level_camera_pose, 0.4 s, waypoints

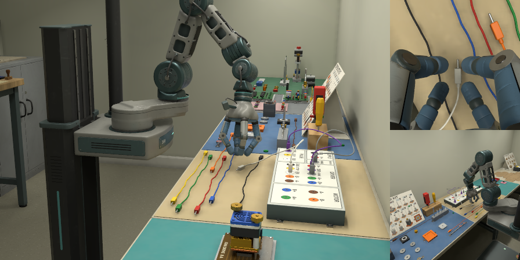R 147 458 1546, -7 95 -31, -11 30 95, 32, tips 0 -25 158, 25 0 158, 0 26 157, -25 0 157. Base. Camera 525, 0 24 97, 100 -1 0
R537614636493595469489530595032t500500500i500500500m500500500r500500500 B500500500

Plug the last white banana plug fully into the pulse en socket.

R539617638470586459482537591031r499500500
